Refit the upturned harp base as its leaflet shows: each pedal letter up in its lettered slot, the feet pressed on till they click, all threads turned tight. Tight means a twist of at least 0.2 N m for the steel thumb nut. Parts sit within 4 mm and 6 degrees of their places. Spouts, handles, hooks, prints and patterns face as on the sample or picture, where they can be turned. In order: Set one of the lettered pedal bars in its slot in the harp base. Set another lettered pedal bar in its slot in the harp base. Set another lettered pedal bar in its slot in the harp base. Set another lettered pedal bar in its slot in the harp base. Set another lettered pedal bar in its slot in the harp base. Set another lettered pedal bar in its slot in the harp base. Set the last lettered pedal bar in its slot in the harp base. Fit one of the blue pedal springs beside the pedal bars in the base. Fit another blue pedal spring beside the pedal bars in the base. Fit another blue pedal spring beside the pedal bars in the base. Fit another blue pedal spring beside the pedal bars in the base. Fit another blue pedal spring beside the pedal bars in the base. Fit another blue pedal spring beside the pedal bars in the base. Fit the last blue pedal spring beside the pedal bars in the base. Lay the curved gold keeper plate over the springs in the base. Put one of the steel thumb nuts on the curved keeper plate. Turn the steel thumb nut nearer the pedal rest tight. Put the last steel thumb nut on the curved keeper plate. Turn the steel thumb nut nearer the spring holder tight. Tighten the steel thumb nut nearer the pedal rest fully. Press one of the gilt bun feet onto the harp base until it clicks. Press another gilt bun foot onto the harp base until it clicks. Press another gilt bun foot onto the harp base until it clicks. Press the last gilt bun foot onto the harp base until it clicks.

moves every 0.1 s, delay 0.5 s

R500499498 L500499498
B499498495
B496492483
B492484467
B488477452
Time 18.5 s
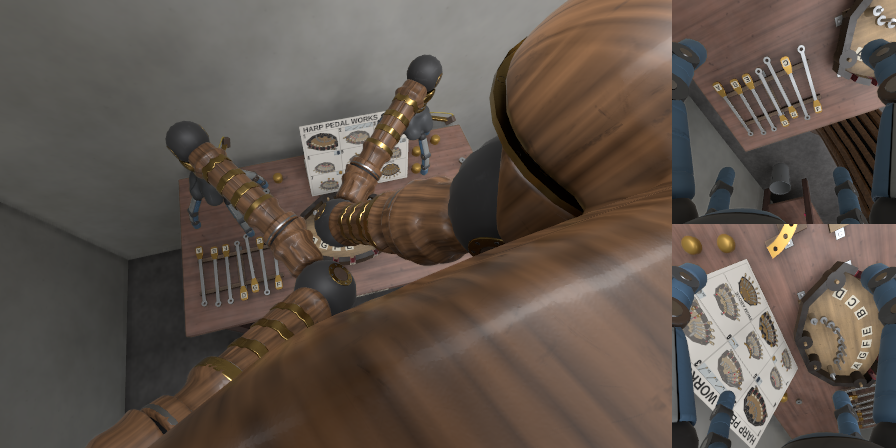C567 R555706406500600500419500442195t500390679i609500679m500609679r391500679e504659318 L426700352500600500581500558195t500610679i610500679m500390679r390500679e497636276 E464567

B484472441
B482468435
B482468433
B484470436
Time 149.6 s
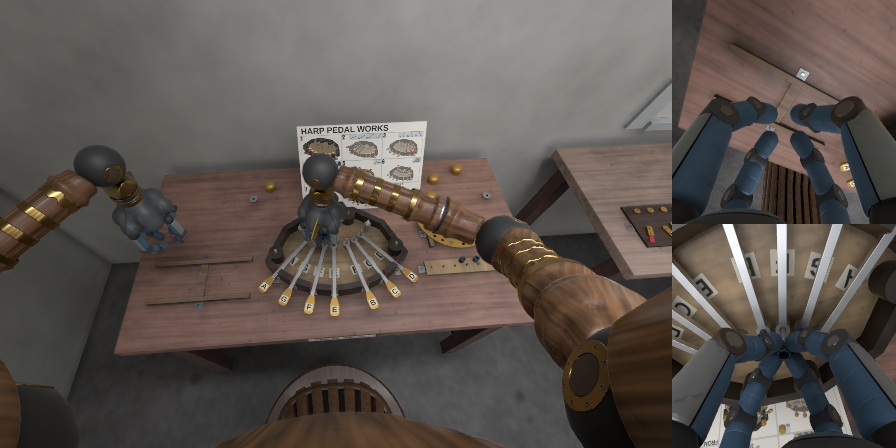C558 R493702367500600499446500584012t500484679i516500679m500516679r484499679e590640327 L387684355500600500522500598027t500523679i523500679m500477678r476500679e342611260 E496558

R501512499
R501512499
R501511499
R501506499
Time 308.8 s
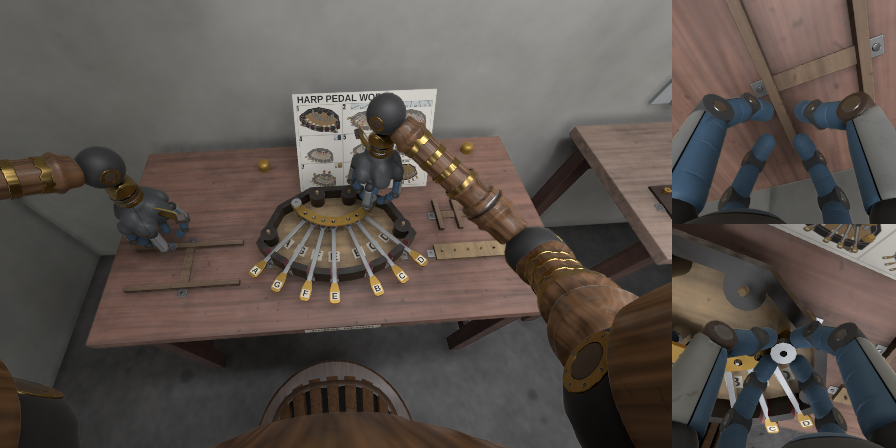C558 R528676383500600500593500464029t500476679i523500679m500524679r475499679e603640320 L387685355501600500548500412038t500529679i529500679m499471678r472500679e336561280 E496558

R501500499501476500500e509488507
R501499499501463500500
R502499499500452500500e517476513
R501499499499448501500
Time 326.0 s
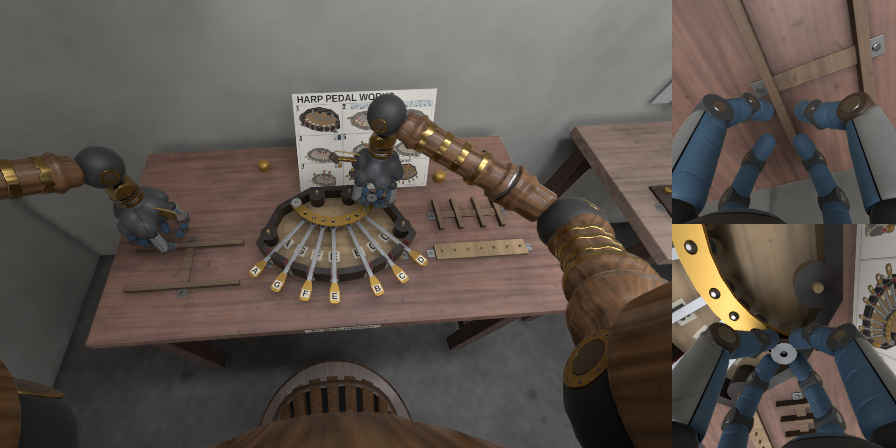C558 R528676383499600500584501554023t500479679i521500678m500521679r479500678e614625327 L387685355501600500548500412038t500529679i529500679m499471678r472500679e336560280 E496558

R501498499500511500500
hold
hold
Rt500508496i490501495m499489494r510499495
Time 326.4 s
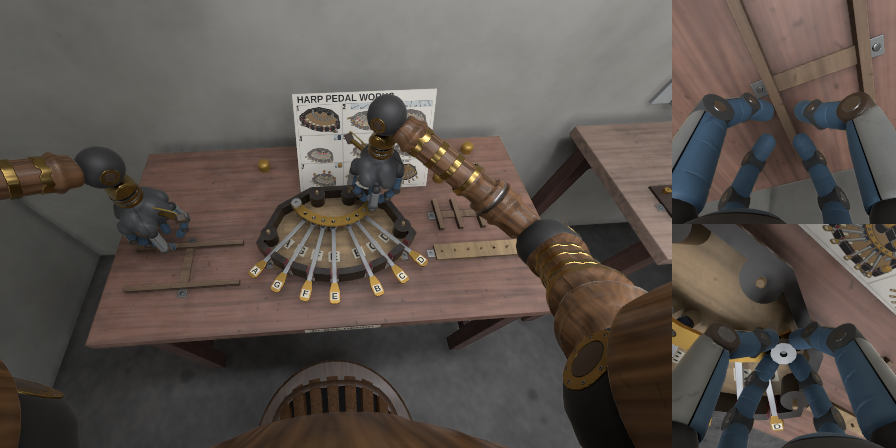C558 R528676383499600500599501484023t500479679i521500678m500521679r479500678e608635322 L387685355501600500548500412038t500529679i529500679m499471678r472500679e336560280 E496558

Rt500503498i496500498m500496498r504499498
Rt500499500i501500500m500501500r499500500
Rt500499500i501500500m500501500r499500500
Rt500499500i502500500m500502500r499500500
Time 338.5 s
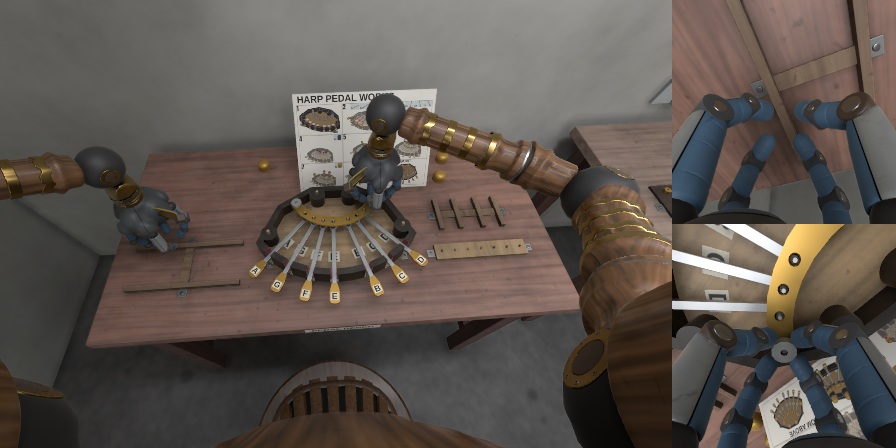C558 R527676383500600500495500600026t500477679i523500679m500523679r477500679e619610334 L387685355501600500548500412038t500529679i529500679m499471678r472500679e336561280 E496558

Rt500509495i485500492m500485492r514500492
Rt500508495
R501499499500506500500
R501499499500517500500
R501499499500530501500
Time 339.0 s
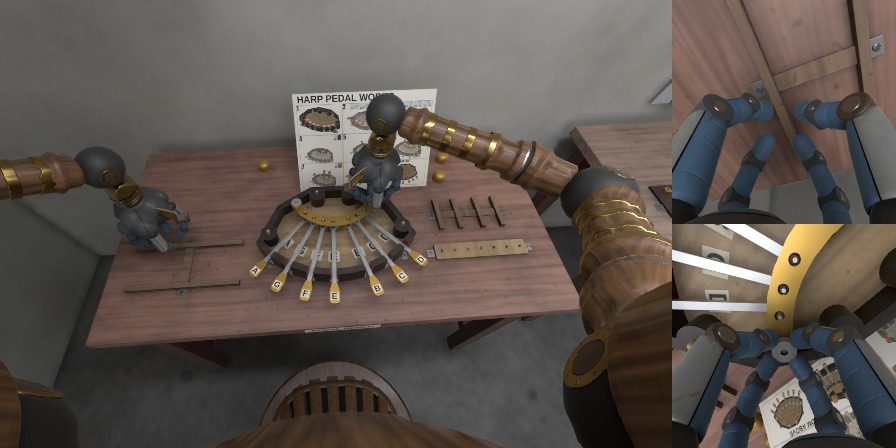C558 R527676383500600500495500600023t500479679i521500679m500522679r479500679e619610334 L387685355501600500548500412038t500529679i529500679m499471678r472500679e336561280 E496558

R501499499500542500500e493518493
R501499499500549500500
R501499499500550500500e490521492
R500499499500550500500
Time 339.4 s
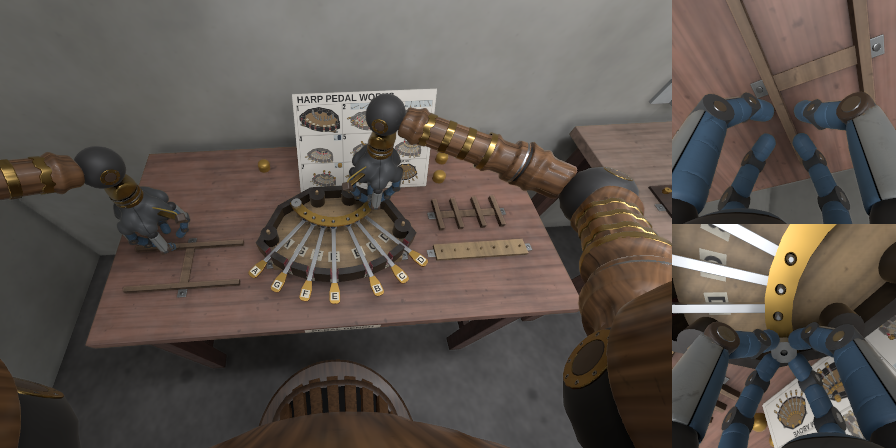C558 R527676383500600500503500600022t500479678i521500679m500521678r479500678e619611333 L387685355501600500548500412038t500529679i529500679m499471678r472500679e336560280 E496558

R500499499500551500500i486504492m496487493r512497493e486522492
R501499499500551500500i486506492m494487493r512495493
R501499499500550499500m492487493r512493494e484522491
R501499499500544499500i486509493m491487493r511491494
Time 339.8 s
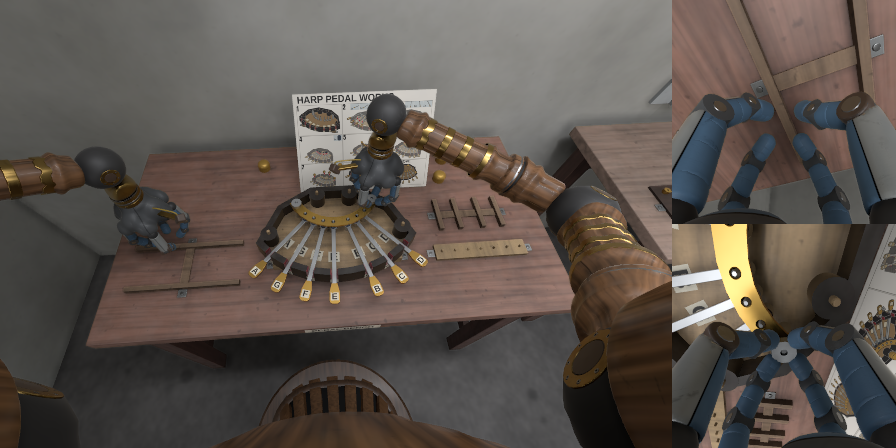C558 R528676383499600500562501578022t500479678i521498679m502520678r480501678e617619330 L387685355501600500548500412038t500529679i529500679m499471678r472500679e336561280 E496558

R501499499500494500500i487512493m488487493r512488494e501497502
hold
Ri489513494m487488493r513486493
hold
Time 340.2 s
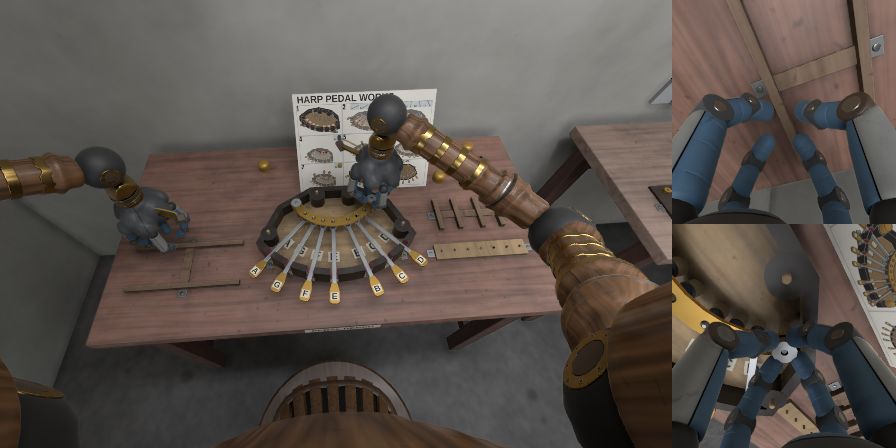C558 R527676383499600499599501514022t500479678i521495678m506520678r481505677e612630325 L387685355501600500548500412038t500529679i529500679m499471678r472500679e336561280 E496558

hold
R501499499
hold
R501499498
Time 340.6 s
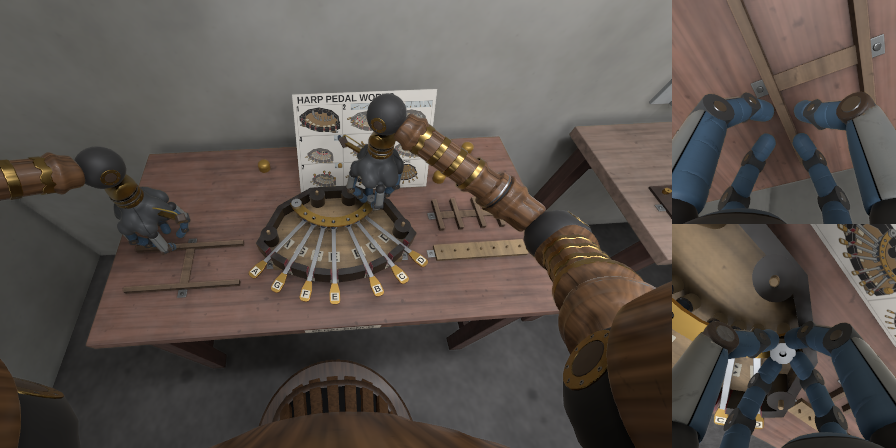C558 R527676383499600500600501510022t500479678i519496677m503520678r478505678e610631324 L387685355501600500548500412038t500529679i529500679m499471678r472500679e336561280 E496558

Ri491511495m490488494r516488492
R501499499
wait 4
R501499499500500500500
hold
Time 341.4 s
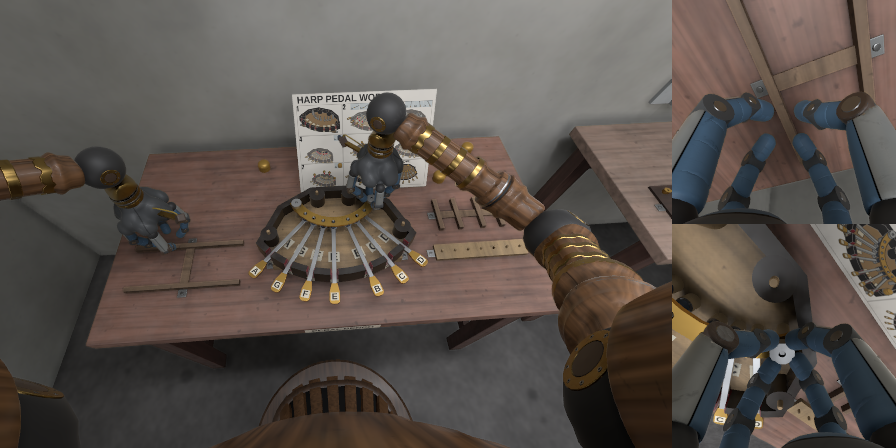C558 R527676384499600499599501510022t500479678i518498677m502520678r477504679e610631325 L387685355501600500548500412038t500529679i529500679m499471678r472500679e336561280 E496558

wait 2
Rt500506497i496500498m496493496r510496495
Rt500502500i501496501m499499500r502500500
Rt500500499i503496501m500502500r499501500
Rt500499499i503496501m499502500r498500500
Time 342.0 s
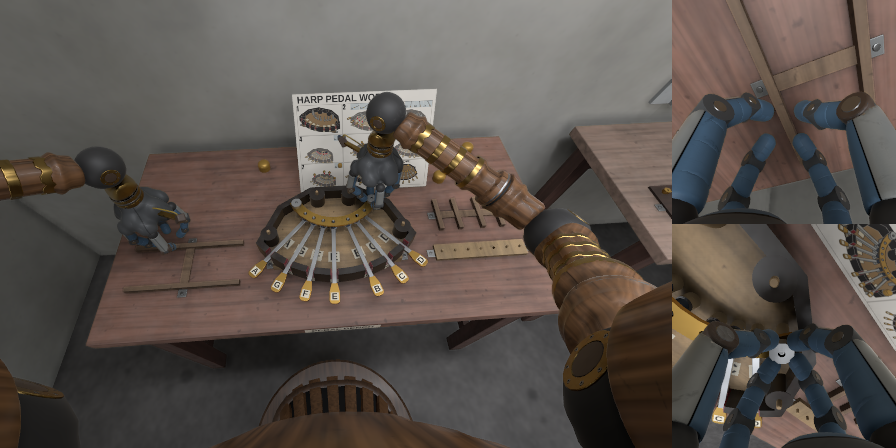C558 R528676384500600499599500511022t500478678i518503677m501520678r477504679e610631325 L387685355501600500548500412038t500529679i529500679m499471678r472500679e336561280 E496558

Rt500498499i503496500m499502499r498499499
Rt500498500i503498500m499503500r497499500
Rt500498500i503498500
hold
Ri503499500m499502500r499498500
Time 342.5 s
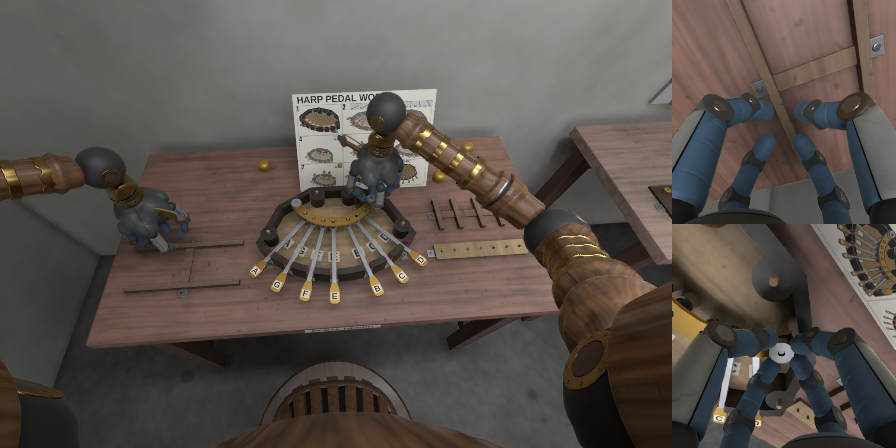C558 R528676384500600499599501511025t500477679i519504678m502521679r476505679e610631325 L387685355501600500548500412038t500529679i529500679m499471678r472500679e336561280 E496558

Rt500499501i503500501m499502500r500497500
Ri503500501m499502500
Rr500498500
hold
hold
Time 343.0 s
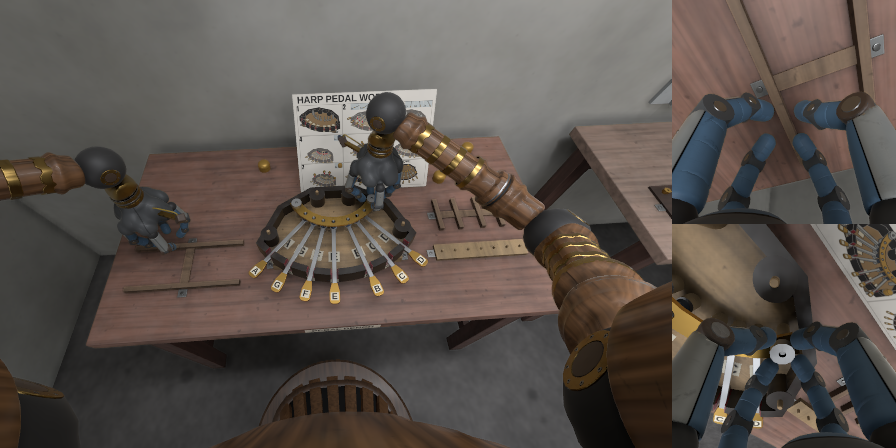C558 R527676384500600499599501511030t500474678i523501678m501524678r473504679e610631325 L387685355501600500548500412038t500529679i529500679m499471678r472500679e336561280 E496558

Ri501499500
R501501499
hold
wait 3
R501499497501496501500e504495502
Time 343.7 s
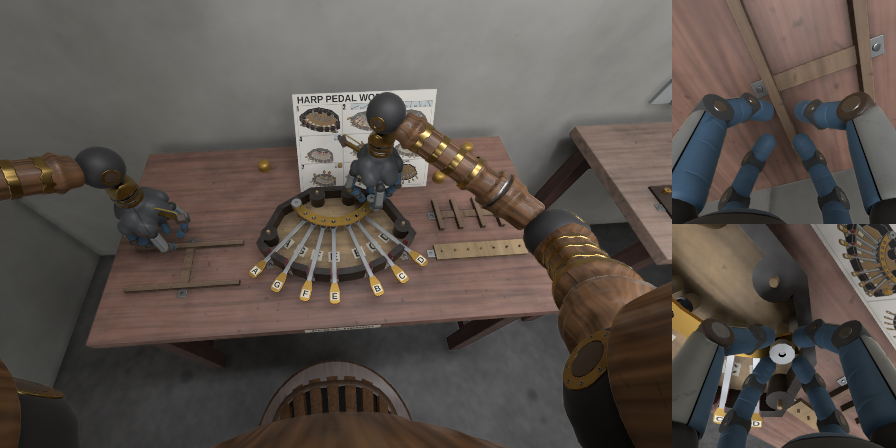C558 R527676384500600499599501511033t500473679i526501679m500526678r473501679e610631325 L387685355501600500548500412038t500529679i529500679m499471678r472500679e336561280 E496558

R501500495501492501500e509488505
R502500496500486500500e514476511
R502499497500481500500e516466516
R502499498500478500500r499500500
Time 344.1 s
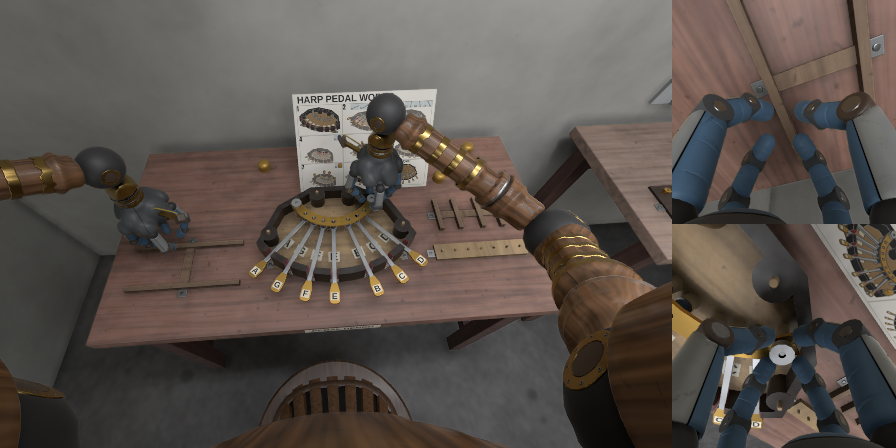C558 R527677384500600499599501511033t500473679i527500678m500526678r473501679e610631325 L387685355501600500548500412038t500529679i529500679m499471678r472500679e336561280 E496558

R501499498500476500500e506483508
R500499498500477501500
R501499499501479501500t500499500
R502500498500484500500
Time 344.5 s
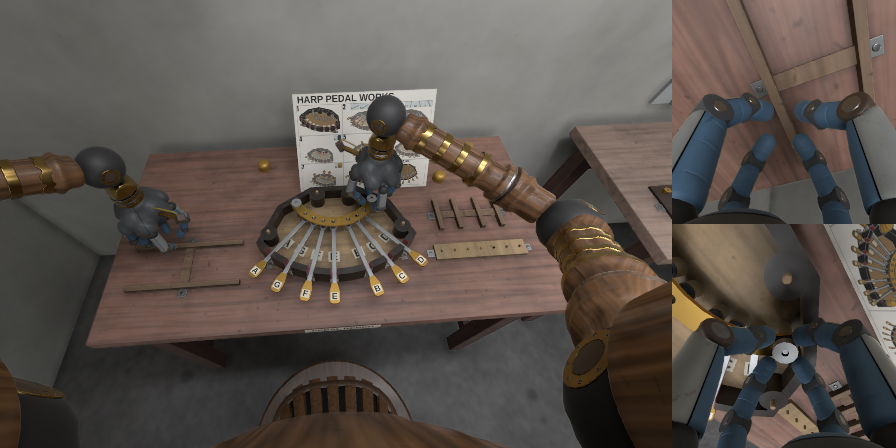C558 R528677383500600500596500526033t500473679i527500678m500526678r473500679e614626327 L387685355501600500548500412038t500529679i529500679m499471678r472500679e336561280 E496558

R502500498500490500500e501493504
R501499499500495500500
Rt500502500i501500500m500498500r503500500
Rt500505500m500496500r505500500
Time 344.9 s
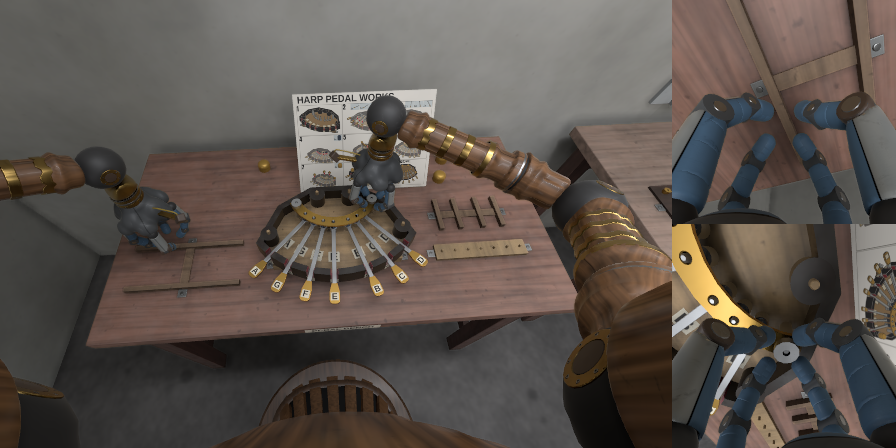C558 R527677383499600500582500558033t500474679i527500678m500526678r473500679e618617331 L387685355501600500548500412038t500529679i529500679m499471678r472500679e336561280 E496558

hold
Rt500505500m500496500r505500500
Rt500505500m499500500r505500500
Rt500505500m500501500r505500500
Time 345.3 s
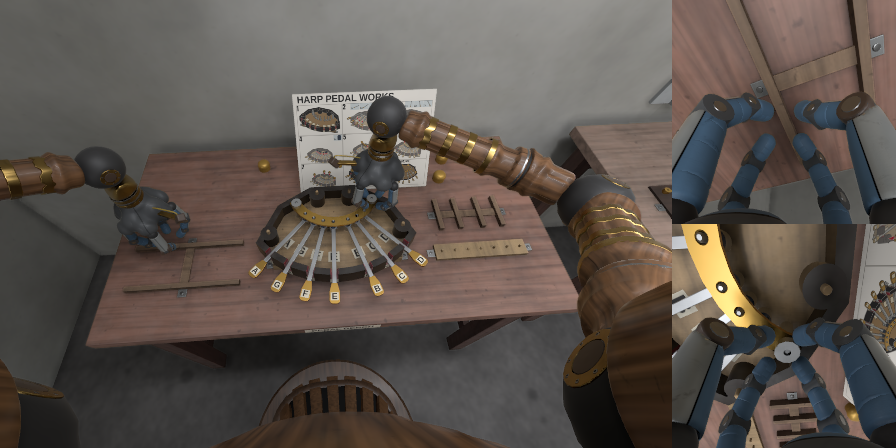C558 R528677382500600500573500569034t500473679i527500679m500526678r473500679e619614332 L387685355501600500548500412038t500529679i529500679m499471678r472500679e336561280 E496558

Rt500499500r505500500
Rr506500500
Rt500505498i496500499m500495498r505500498
Rt500512495i487500494m500486493r513500492
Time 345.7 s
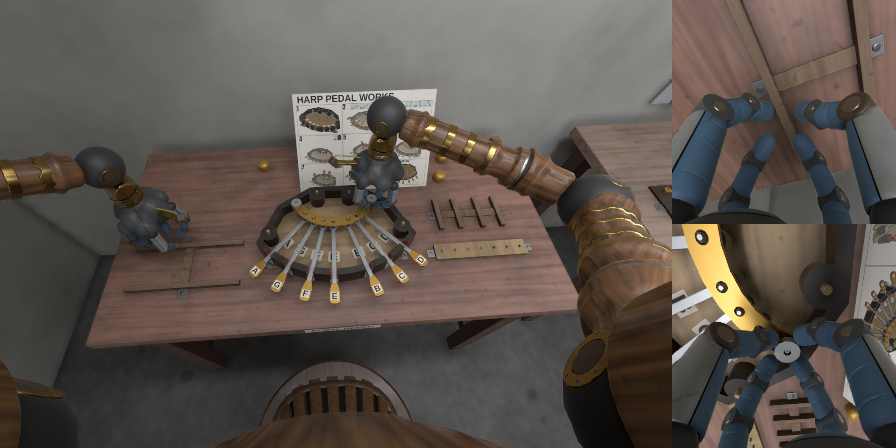C558 R528677382500600500573500568025t500479679i528500679m500524679r478500679e619614332 L387685355501600500548500412038t500529679i529500679m499471678r472500679e336561280 E496558

Rt500517491i480500489m500478488r521500486
Rt500518490i477500487m500476486r524500484
hold
R501499500500504500500
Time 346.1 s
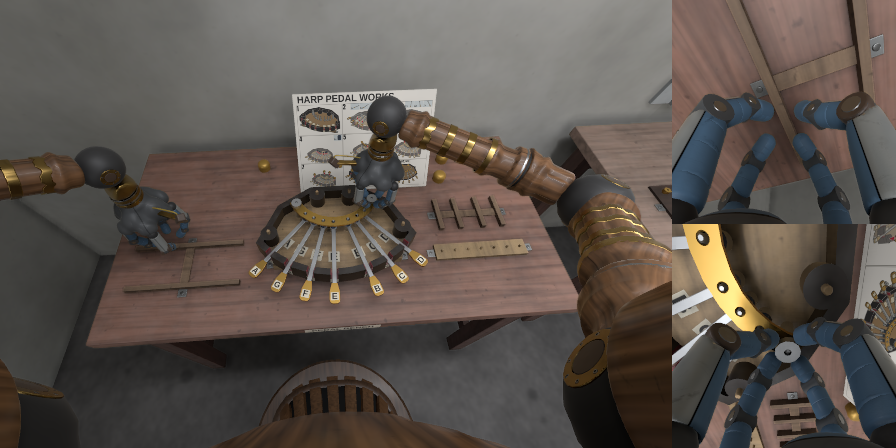C558 R528676382500600500573500568027t500479679i528500679m500525679r482500680e619614332 L387685355501600500548500412038t500529679i529500679m499471678r472500679e336561280 E496558

R501499500500508500500r522500486
R501499500501510501500
R501499500501511501500
R501499501500511500500
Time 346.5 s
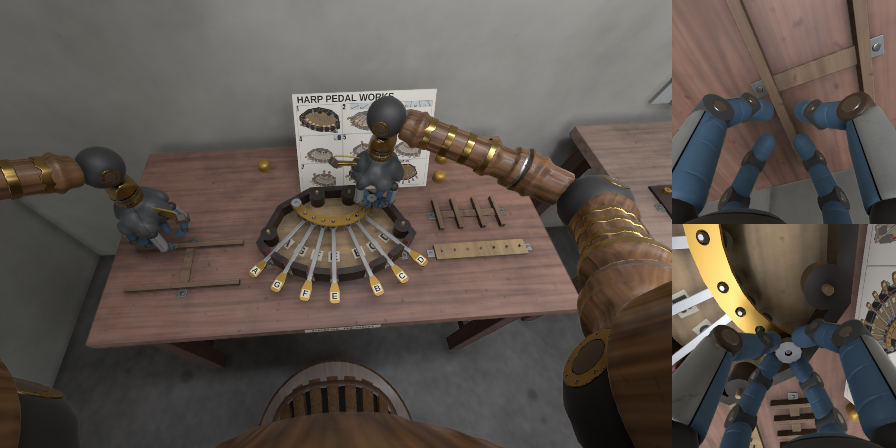C558 R528677382500600500573500568021t500482678i525500677m500522678r484500678e619614332 L387685355501600500548500412038t500529679i529500679m499471678r472500679e336561280 E496558

R501499501500510500500i478502488m497476486r521498486
R501499501501510500500
R501499500501511500500t500517490i478504488m495477486r521496486e497502500
R501499501500511500500
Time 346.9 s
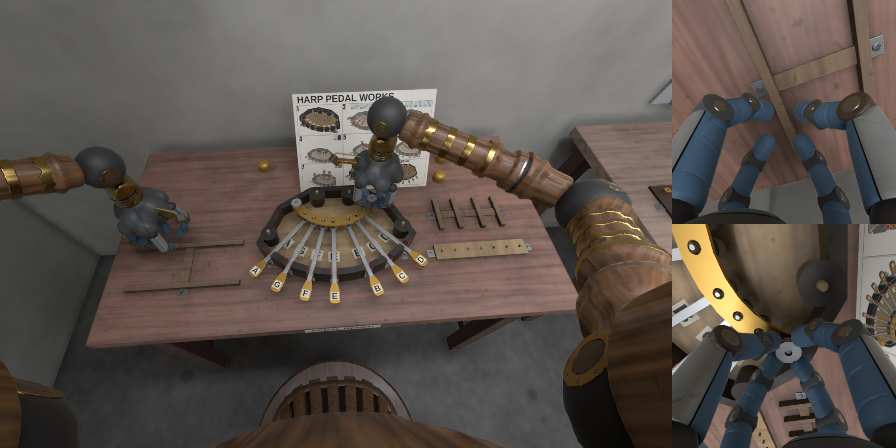C558 R528677382499600500580501560021t500482678i525499677m502522678r484501678e619616331 L387685355501600500548500412038t500529679i529500679m499471678r472500679e336561280 E496558

R501499501500510500500i478507488m493476486r520494487
R501498501501511500500m492477487
R501498501501510500500i479509488m491477487r520493487
R502499501500507500500
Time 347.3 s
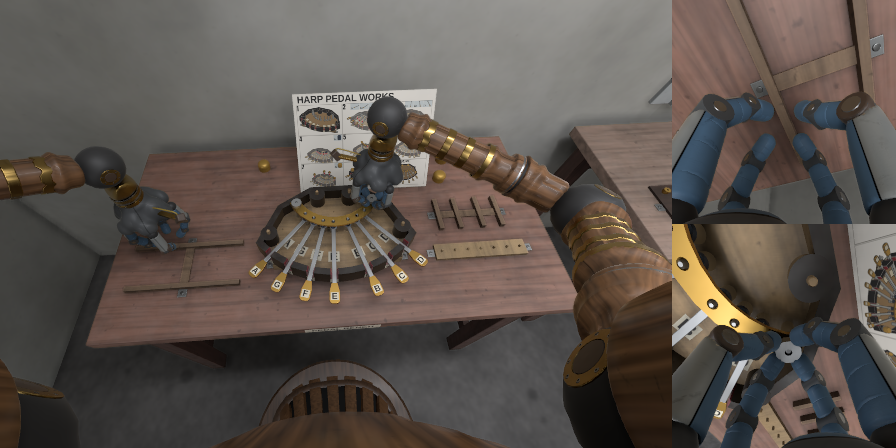C558 R528677382499600500588500547020t500482678i525497677m504522678r485503678e618618330 L387685355501600500548500412038t500529679i529500679m499471678r472500679e336561280 E496558

Ri480511488m489477486r520491487
hold
Ri480513488m487477486r520489487
R501499499500500500500
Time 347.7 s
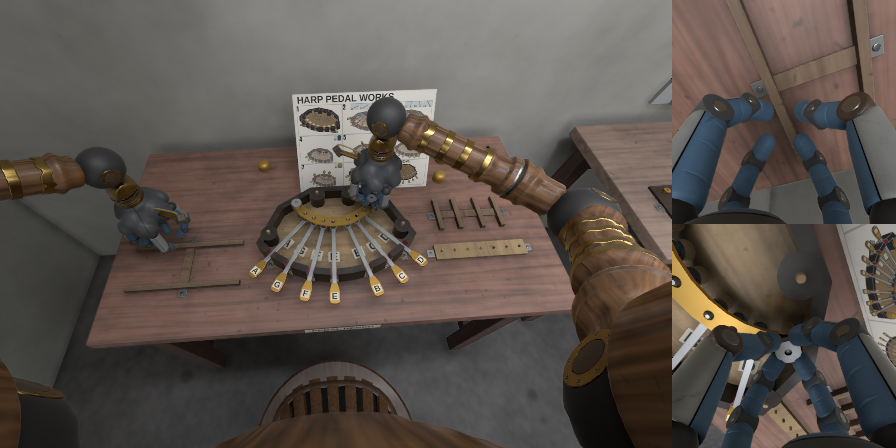C558 R527677382499600500594501534020t500482678i524496677m505522678r485504678e617620329 L387685355501600500548500412038t500529679i529500679m499471678r472500679e336561280 E496558

Ri480514489m486477487r521488487
hold
Rt501517490i480515489m486477486r521487487
Rt501515492i483513491m488479489r518489489
R502499500t500506497i493504497m496491496r508496496
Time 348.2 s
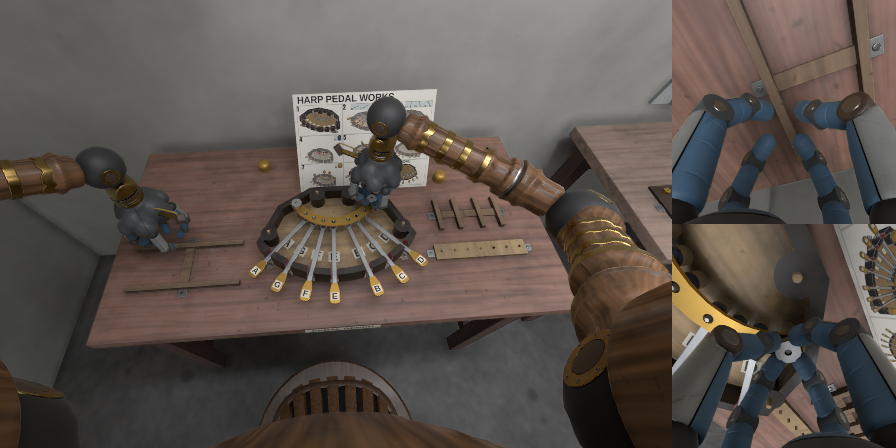C558 R528677382499600500595501531020t500482678i524496677m505522678r485504678e617621329 L387685355501600500548500412038t500529679i529500679m499471678r472500679e336561280 E496558

R502498500501502500500t500499500i500498500m501500500r500501500
R502493500i501498500m501501500r499501500
R501486500501500500500t500499499i501500499m500502499r499500499
R494484499500492500500t500499499i502500499m500502499r499500499
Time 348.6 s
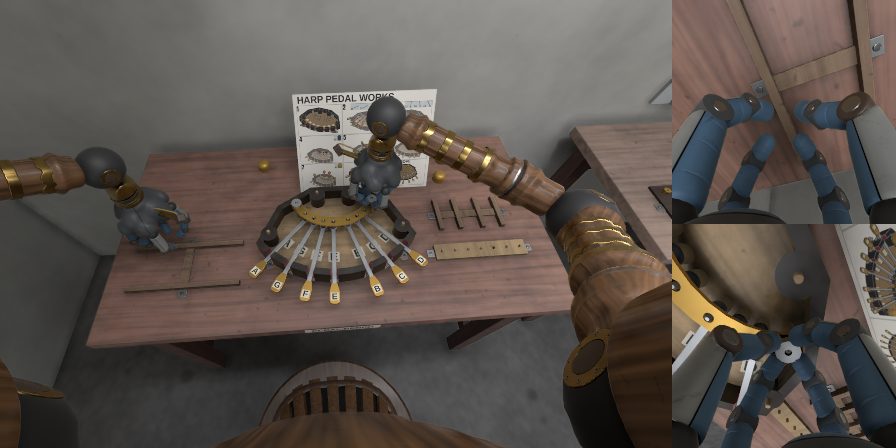C558 R527677382499600500595501532020t500483678i524497677m503522678r484503678e617621329 L387685355501600500548500412038t500529679i529500679m499471678r472500679e336561280 E496558

R486487498500484500500t500495500i505501500m499505500r495499500
R475492497500478500500t500492500i507502501m498506501r489498501e485485519
R466493498500476500500t500493500i505503501m497504501r490497501e477484524
R457495497500477500500i502502501m497501501e468487525
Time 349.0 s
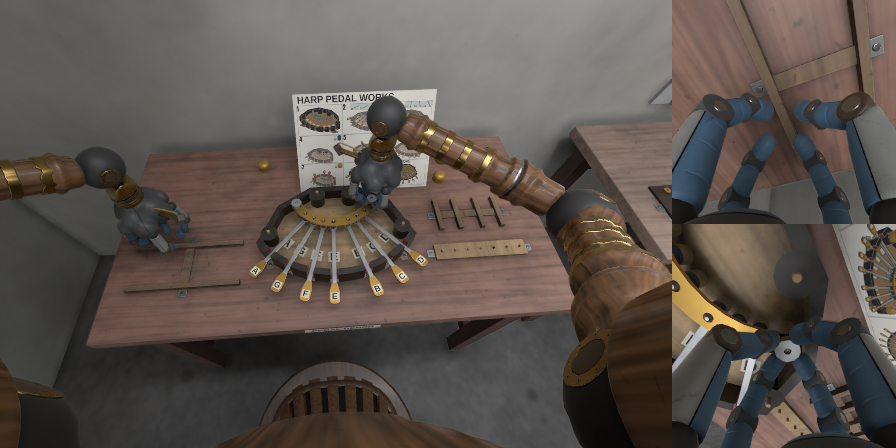C558 R528676382500600500595500531024t500480679i526496678m505523678r482504679e617621329 L387685355501600500548500412038t500529679i529500679m499471678r472500679e336561280 E496558

R452496497500479500500i499502501e463489525
R450496496500481500500i497501501e460490523
R451497496501482501500m499500500e458491520
R451498496501481501500e458490518
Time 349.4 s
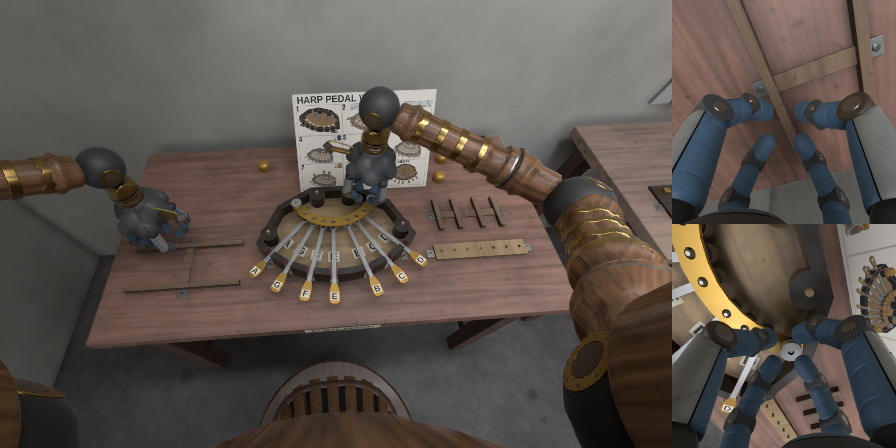C558 R521671382500600501586500551032t500476678i530497677m504527678r478503678e613616334 L387685355501600500548500412038t500529679i529500679m499471678r472500679e336561280 E496558

R452499496500479501500e457490516
R460499497500479500500e463490513
R470500498501479501500e472491509
R482502498501483501500
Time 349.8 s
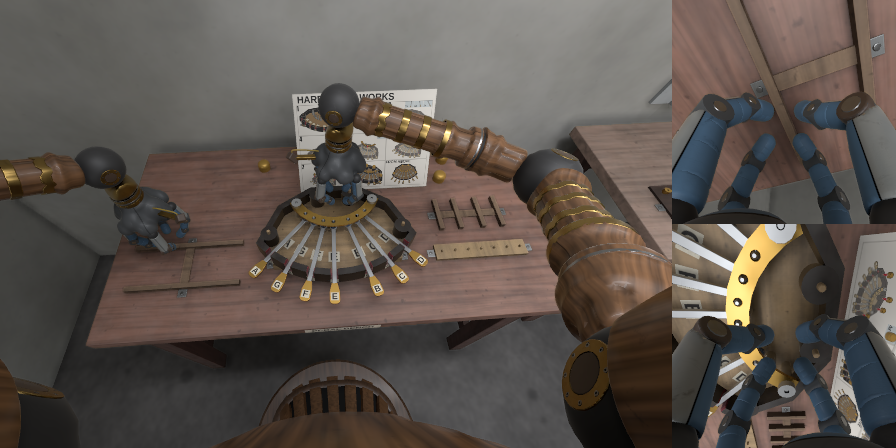C558 R501669381501600500565500576038t500471678i531500679m501529679r472501679e598610345 L387685355501600500548500412038t500529679i529500679m499471678r472500679e337561280 E496558

R492503498500490501500
R497503499500495501500
hold
hold
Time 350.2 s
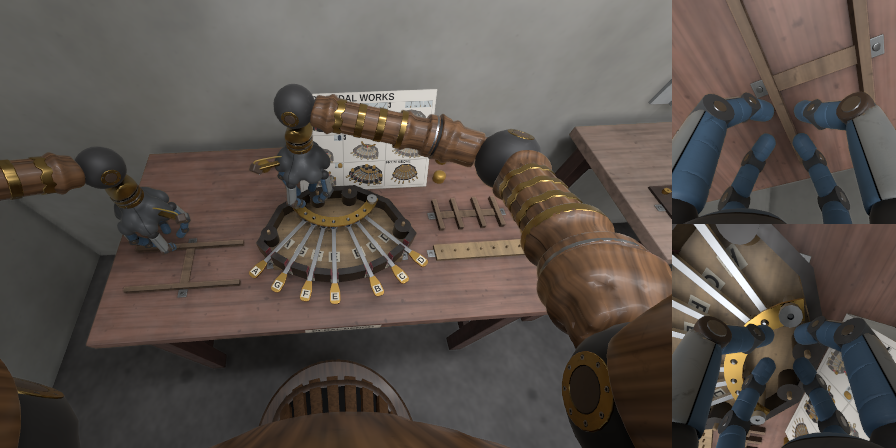C558 R480669380501600500539500592038t500471678i529500679m500529679r472501679e581605352 L387685355501600500548500412038t500529679i529500679m499471678r472500679e337561280 E496558

hold
R501503498
R501507497
R502509498
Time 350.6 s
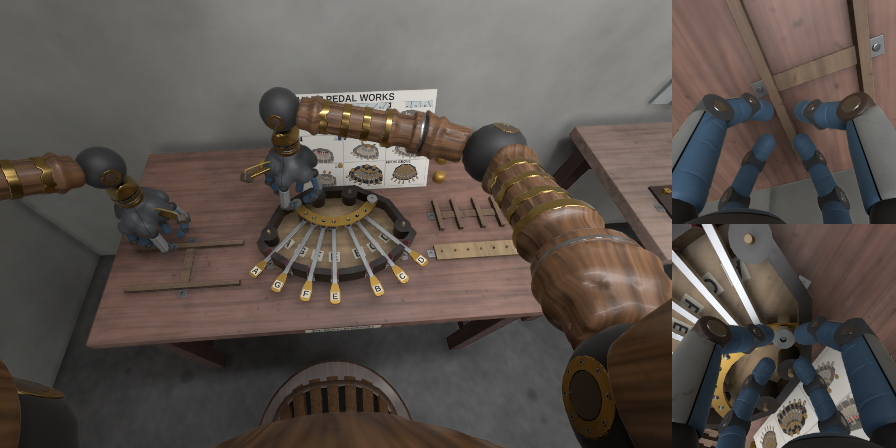C558 R475670380500600500522500598038t500471678i529500679m500529679r472501679e576604353 L387685355501600500548500412038t500529679i529500679m499471678r472500679e337561280 E496558

R501509499500500500500
R501510499
R501509498
hold
hold
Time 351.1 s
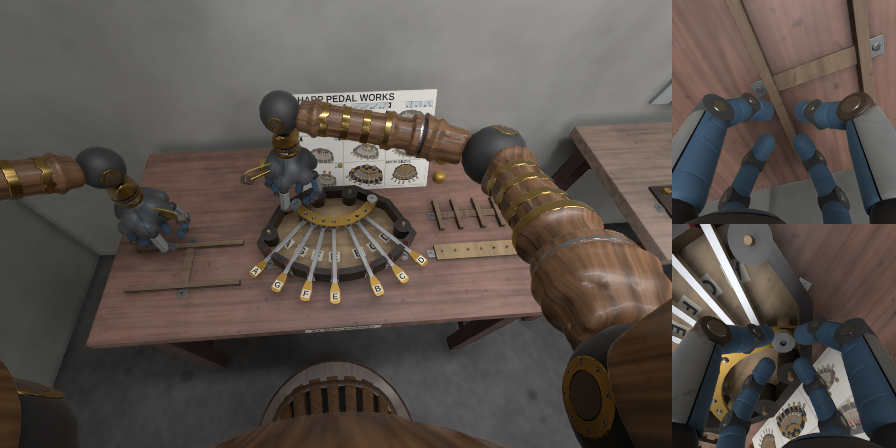C558 R474672379500600500522500598038t500471678i529500679m500529679r472501679e576605353 L387685355501600500548500412038t500529679i529500679m499471678r472500679e337561280 E496558

R501499499t500502500i497500500m500498500r503499500
Rt500504500i495500500m500495500r505499500
Ri495500500
Rt500504501i495500500m500495500r505500500
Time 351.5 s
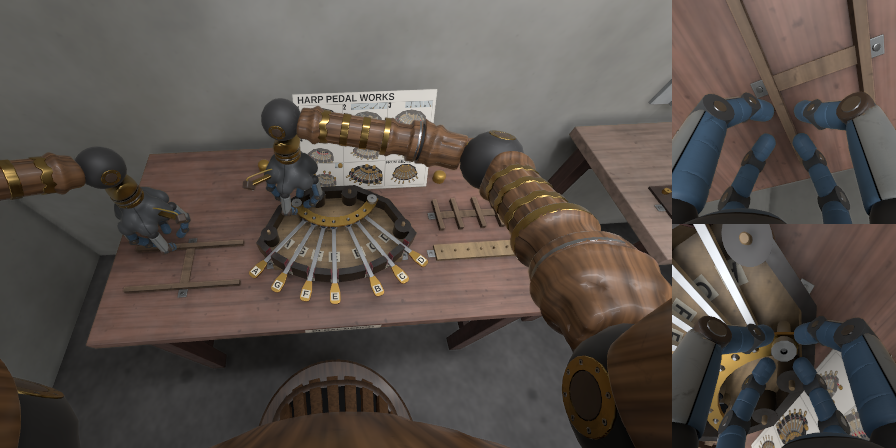C558 R474676379500600500522500598038t500471678i529500679m500529679r472501679e576607352 L387685355501600500548500412038t500529679i529500679m499471678r472500679e337561280 E496558

Rt500504501i495500500m500495500r505500500
Rt500504500i495500500m500495500r505500500
Rt500506500i499500500m500495500r506500500
Rt500504498i494500497m500495497r505500497
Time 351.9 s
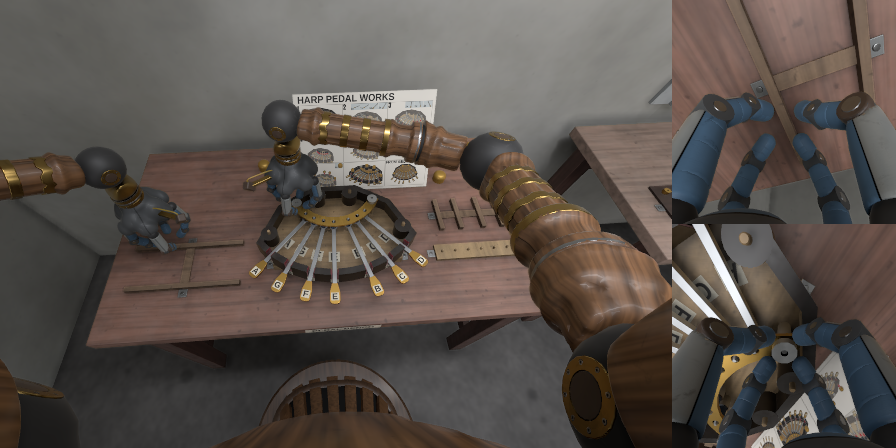C558 R474677379500600500522500598032t500474678i526500679m500526679r475500679e576608352 L387685355501600500548500412038t500529679i529500679m499471678r472500679e337561280 E496558

Rt500510495i485500492m500486492r514500492
Rt500515490i476500485m500477485r523500485
R501499499500501500500t500517490i474500485m500475485r525500485
R501499499500504500500
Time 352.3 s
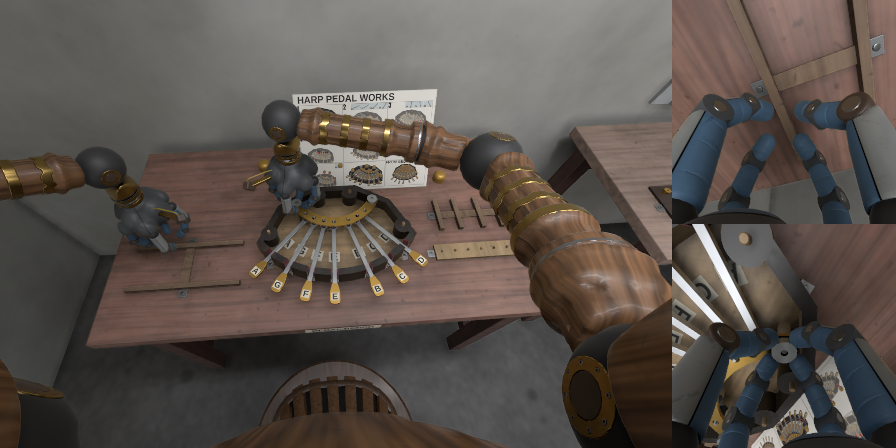C558 R474677379500600500522500598025t500478679i522500680m500522680r478500680e576608352 L387685355501600500548500412038t500529679i529500679m499471678r472500679e337561280 E496558

R501498499500507500500
R501498499500509500500e498500500
R501499499500510500500
R501499499500510500500
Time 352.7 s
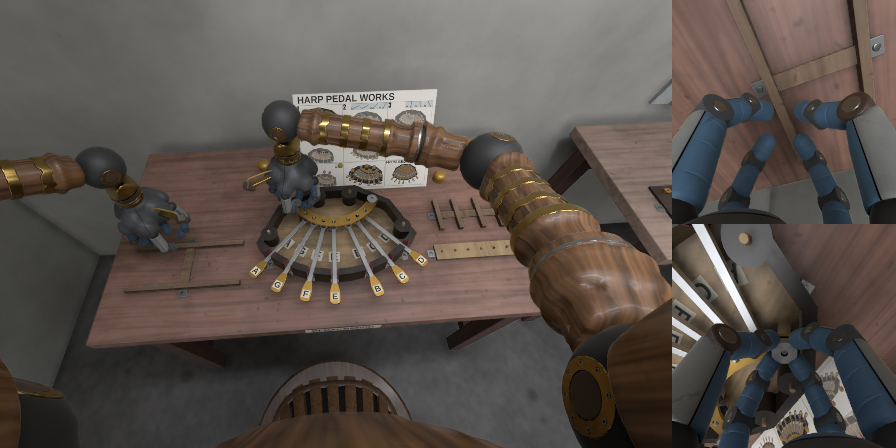C558 R474677379500600500522500598021t500480679i521500678m500521678r480500679e576608352 L387685355501600500548500412038t500529679i529500679m499471678r472500679e337561280 E496558

R501498499500510500500i475503486m497476486r523498486
R501498500500509500500
R501499500500509500500
R501499499500510500500i475506485m494477486r522495486
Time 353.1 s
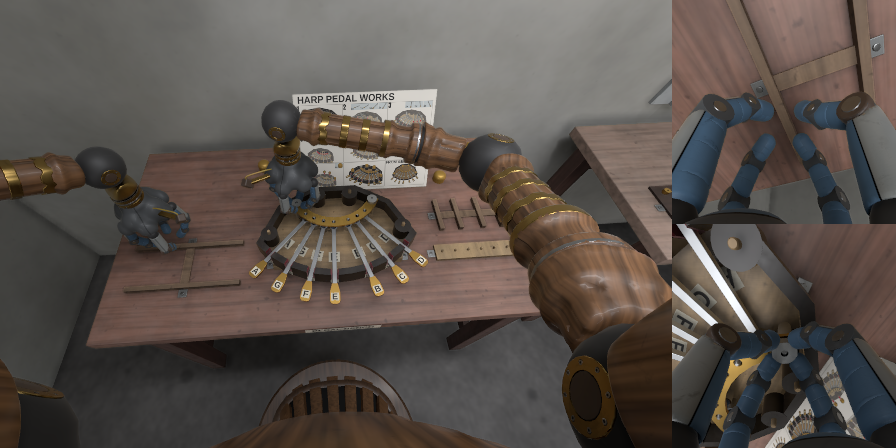C558 R475677379500600500533500594021t500480678i521498679m502520678r481501678e575608351 L387685355501600500548500412038t500529679i529500679m499471678r472500679e337561280 E496558

R501499499501511500500e498501500
R501499500501510500500i475508485m492477486r522493486
R501498500500509500500
R501498500500507500500i475510485m490477486r522491487
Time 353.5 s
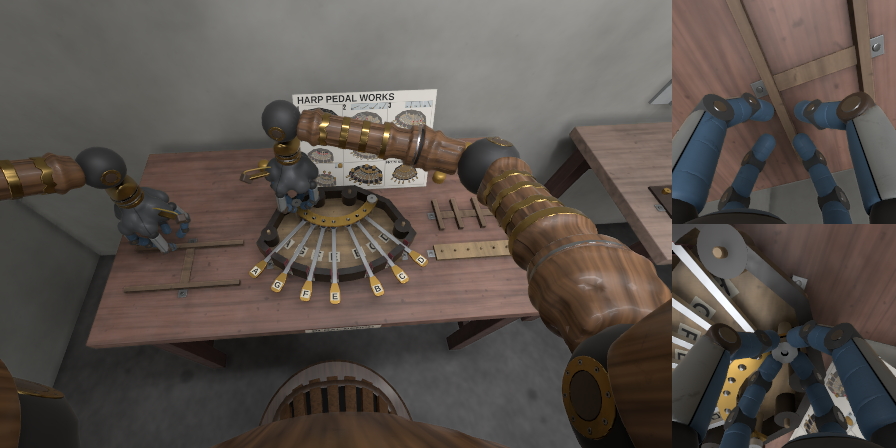C558 R475677379500600500546500589020t500480678i521497679m504520678r481503678e575610351 L387685355501600500548500412038t500529679i529500679m499471678r472500679e337561280 E496558

hold
Rt501516491i475512485m488477486r522488487
hold
R501498500500501500500t501512493i481505489m496482490r517496490
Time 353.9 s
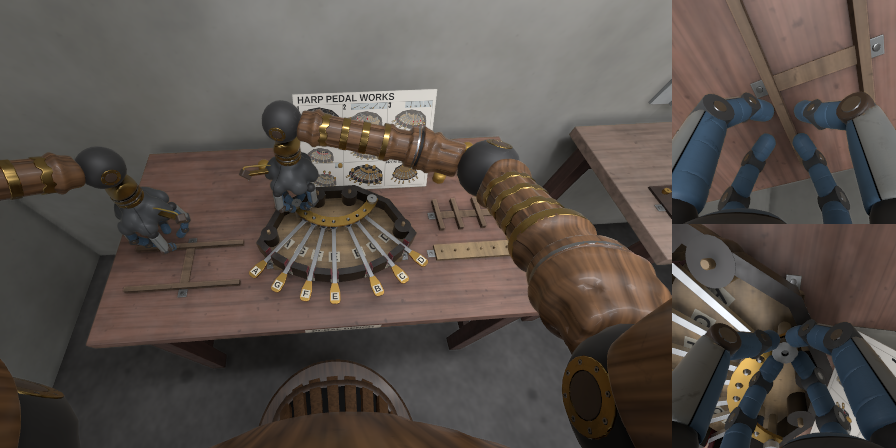C558 R475677379500600500557500582020t500480678i521495679m505520678r482504678e575611350 L387685355501600500548500412038t500529679i529500679m499471678r472500679e337561280 E496558

R501498500500500500500t500504498i493504497m497494497r506497497
R501497500t500499500i501500500m500501500r499500500 L502499500t500503500i504500500m501496500r496500500
R501490500t500499500 L506499506t500509500i509500500m501491500r491500500
R505483500t500499500i501501500m499502500r498499500 L511499514500499500500r491500500
R522481498500500500500t500499499i502501499m499502499r498500499e518492501 L518499525500495500500
R540484497t500494500i506502500m498506500r493499500e534495496 L524499534500492500500
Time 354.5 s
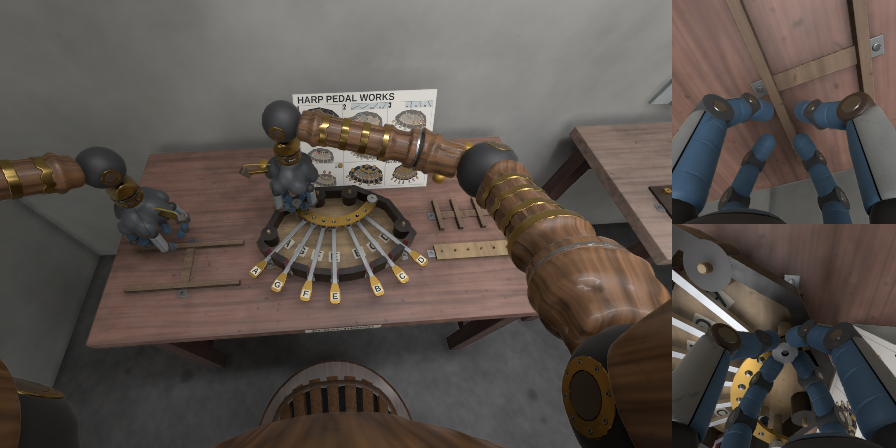C558 R475677379500600500560500580020t500480678i521495679m506520678r481504678e575612350 L387685355501600500548500412038t500529679i529500679m499471678r472500679e337561280 E496558

R550488497t500494500i506503500m497506501r492497501e542499491 L529499540500489501500
R554491496m496505501e544501487 L530499542500487501500
R555492496t500498500i502502500e544501485 L530500543501486500500
R554493496i501502500r499498500e544500483 L529499543501486500500
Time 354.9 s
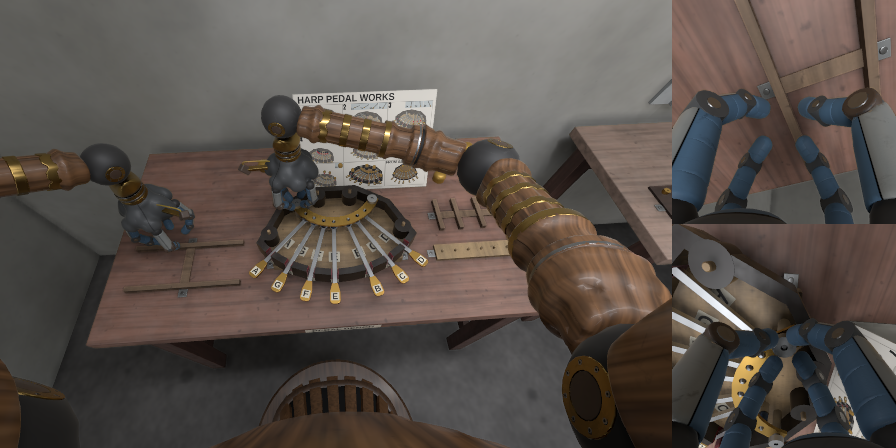C558 R475673379500600500560500580024t500478679i522495679m506521678r480504678e576610351 L390685358501600500549500413052t500536679i535500678m500465678r465500679e338561284 E496558

R553494496m499501500e543499481 L529500542501486500500
R554494496e543495480 L529499543501487500500
R555494497e545480483 L529500542501487501500
R555494497e545477481 L530499543501486501500
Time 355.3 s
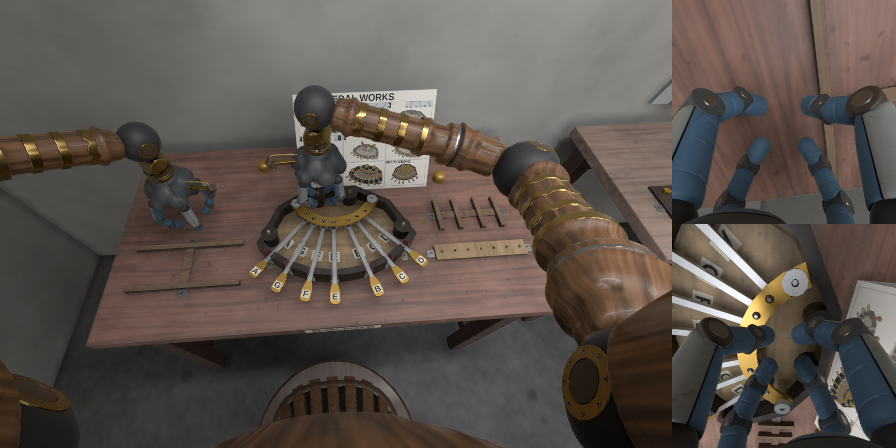C558 R494668378500600501560500580036t500472679i528498679m502527679r473502679e594609347 L401685375500600500562499422056t500538679i537500679m500463678r462500679e346566300 E496558

R555494497e541485476 L529499543501488501500
R554494496e538493472 L529500542501489500500
R553493496e535494471 L529500542501490500500
R553494497e533493470 L528501542501490500500
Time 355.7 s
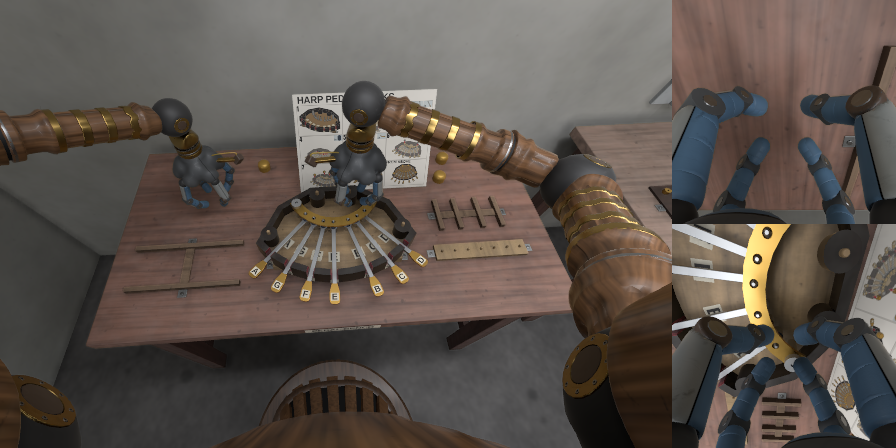C558 R517665377499600501560500580038t500471679i529500679m501529679r472500679e614609338 L413686394501600500577499436056t500538679i537500679m500462678r462500679e359571316 E496558

R553494497e530493469 L527502540501489500500
R553494496e528492469 L524504536501488501500
R553493496e526492469 L516506524502491501500
R553494497e524491469 L508508512502495501500
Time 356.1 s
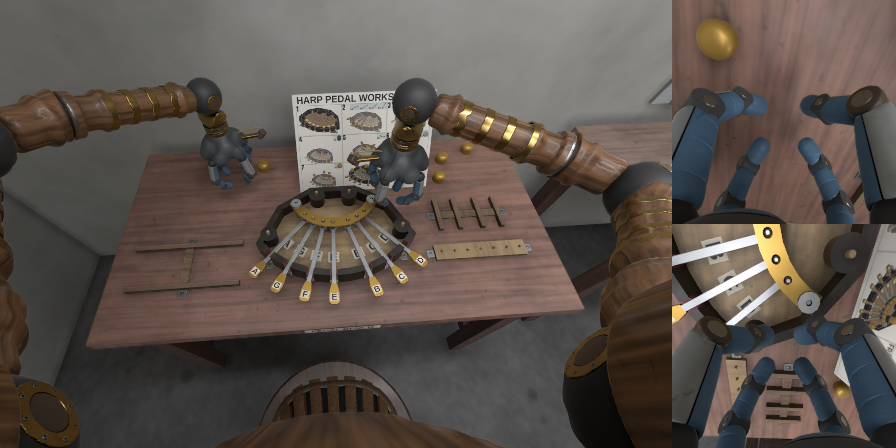C558 R541663376500600500560500580038t500471679i529500679m500529679r472500679e633602326 L425686414500600499588499452056t500538679i537500679m500462678r462500679e375576330 E496558

R551493497e521491470 L501505504
R551493496e518492471 L499502500
R552493496e517492471
R552493497e515491473
